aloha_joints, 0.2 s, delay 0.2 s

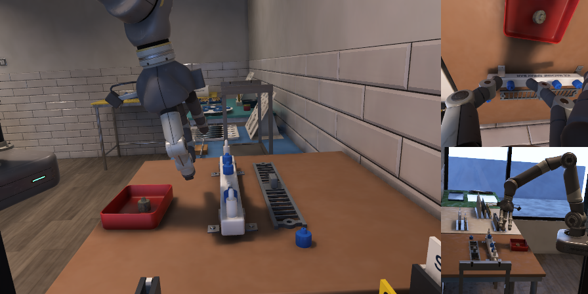R joints 21 10 32 115 -10 54 -118, 538 110 131, 13 17 -98, -37 92 11, 45, tips 0 -36 175, 30 124 157, 0 33 178, -30 125 157. Torso joints 707. Camera 799 -387 296, -35 90 -25, 93 35 -5
[0.372, 0.176, 0.561, 2.015, -0.180, 0.951, -2.067, 0.30, 0.000, -0.036, 0.175, 0.030, 0.124, 0.157, 0.000, 0.033, 0.178, -0.030, 0.125, 0.157, 0.707]

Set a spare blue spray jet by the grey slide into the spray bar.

[0.206, 0.434, 0.442, 1.652, -0.434, 1.164, -1.712, 0.30, 0.000, -0.036, 0.175, 0.030, 0.124, 0.157, 0.000, 0.033, 0.178, -0.030, 0.124, 0.157, 0.707]
